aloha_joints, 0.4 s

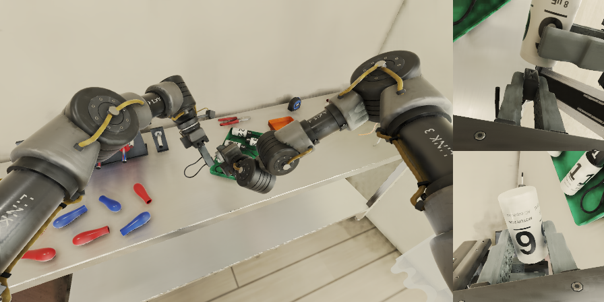R joints 99 20 -130 118 -18 -68 32, 610 -90 155, 87 24 -43, -31 -41 -86, 34. L joints 96 -14 -140 34 -42 77 -87, 596 -39 139, -42 -36 -83, -83 -21 51, 13. Torso joints 774. Camera 132 -17 624, 72 -12 -69, -17 -99 0
[1.678, -0.247, -2.435, 0.594, -0.732, 1.345, -1.521, 0.12, 1.735, 0.354, -2.266, 2.051, -0.308, -1.189, 0.557, 0.31, 0.774]

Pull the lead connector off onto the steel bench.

[1.679, -0.166, -2.264, 0.696, -0.834, 1.190, -1.587, 0.00, 1.744, 0.361, -2.288, 2.059, -0.264, -1.188, 0.535, 0.00, 0.773]
